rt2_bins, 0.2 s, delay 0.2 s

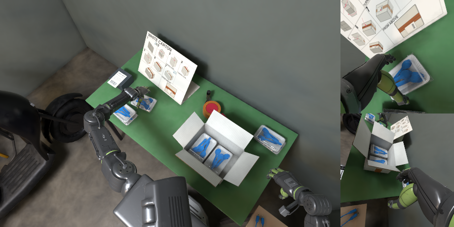R 422 -273 269, 0 1 -100, 50 87 1, 71, tips 15 4 124, 21 89 126, 4 90 125, -13 91 122, -28 92 108. L 477 598 35, -10 11 -99, -98 -20 8, 96, tips 15 20 118, 21 -114 119, 4 -114 121, -12 -115 117, -29 -111 97. Base. Camera 47 -91 1311, 32 34 -89, 63 -77 -7

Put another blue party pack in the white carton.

0 128 128 128 128 128 128 65 128 128 128 128 128 128 128 128 128 128 128 128 128 128 128 127 128 127 128 128 128 0 128 128 128 128 128 128 128 128 128 128 128 128 128 128 128 128 128 128
